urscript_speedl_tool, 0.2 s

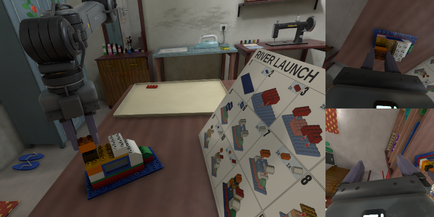R -483 139 383, 0 100 0, 94 0 35, 94. L -192 224 324, 0 100 0, 90 0 43, 30. Base. Camera 351, -4 45 89, 100 9 0

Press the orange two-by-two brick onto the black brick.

speedl(in_tool([0.000, 0.000, 0.000, 0.00, 0.00, 0.00]), a=5) # right
rq_move(0) # right
speedl(in_tool([0.000, 0.001, 0.022, 0.00, 0.00, 0.00]), a=5) # left
rq_move(203) # left
set_base([0.000, 0.000, 0.00])
